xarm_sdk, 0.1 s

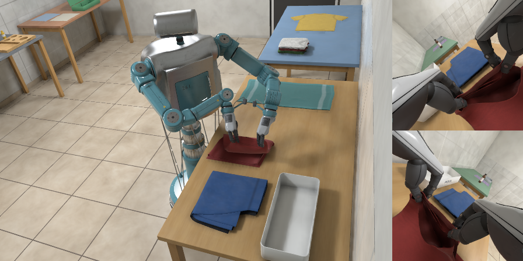R 454 34 935, 12 14 -98, 77 -64 0, 0, tips 17 35 125, 22 50 126, 4 47 124. L 549 111 934, -7 -5 -100, -61 79 0, 1, tips 17 -36 125, 22 -52 126, 5 -52 124. Base. Camera 1578 -668 1971, -74 33 -58, 49 86 -13
right.set_servo_cartesian([453.6, 34.4, 934.7, 180.0, -10.3, 50.2])
right.set_gripper_position(0)
right.move_thumb(17.4, 34.9, 125.1)
right.move_index(22.0, 50.4, 125.7)
right.move_middle(4.2, 47.4, 124.2)
left.set_servo_cartesian([549.2, 111.3, 933.8, 180.0, -5.1, -142.2])
left.set_gripper_position(10)
left.move_thumb(16.9, -36.2, 124.7)
left.move_index(22.0, -52.3, 126.1)
left.move_middle(5.3, -52.5, 124.0)
base.move(0.0, 0.0, 0.0)

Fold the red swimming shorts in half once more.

right.set_servo_cartesian([452.3, 34.0, 934.0, 179.9, -10.0, 50.3])
right.set_gripper_position(2)
right.move_thumb(19.1, 70.7, 108.0)
right.move_index(17.6, 24.5, 112.7)
right.move_middle(5.3, 38.6, 118.7)
left.set_servo_cartesian([550.2, 113.1, 933.7, 180.1, -4.9, -142.2])
left.set_gripper_position(0)
left.move_thumb(19.7, -70.7, 107.9)
left.move_index(18.1, -28.0, 114.1)
left.move_middle(4.6, -44.7, 120.2)
base.move(0.2, -0.2, 0.0)
